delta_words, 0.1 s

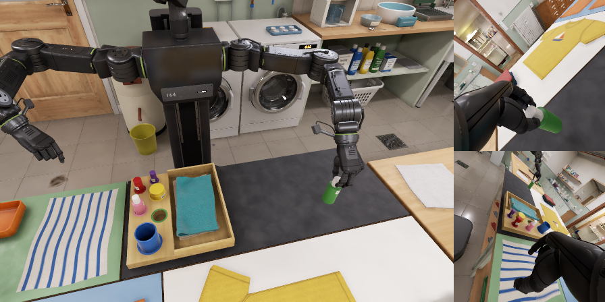R -519 543 538, 0 100 0, 93 0 -37, 33, tips 13 8 104, 13 70 105, 6 37 62, -8 34 55, -18 33 50. L 338 566 478, 1 100 -1, -15 1 99, 16, tips 12 -24 105, 20 -53 106, 5 -52 106, -8 -35 48, -18 -34 44. Base. Camera 715, 1 69 73, 100 -2 0

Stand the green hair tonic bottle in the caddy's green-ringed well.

R right 0 close 1t500499500i500500500m500500500l500500500 L left 70 up 2 near 7 cw 8 close 15t502484495i499509497m500507497r500500501l500500500 B500500500
